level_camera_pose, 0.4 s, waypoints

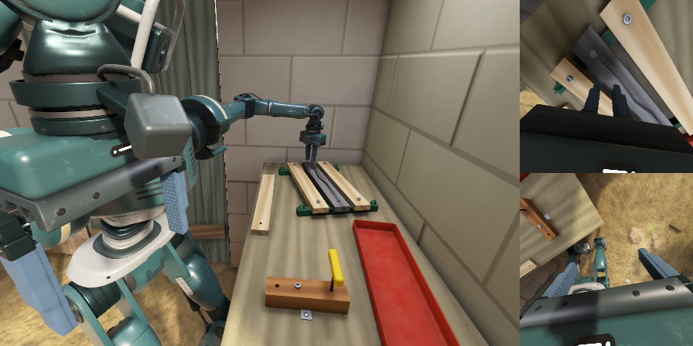R -116 161 171, 0 100 0, -42 0 -91, 110. L 232 401 1056, -1 100 1, 66 1 -75, 21. Base. Camera 1322, 0 41 91, 100 0 0
R471540293500600500458500409110 L558600514499600501566501425021 B500500500

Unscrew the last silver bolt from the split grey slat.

L561604527499600501561501421021 B499500500
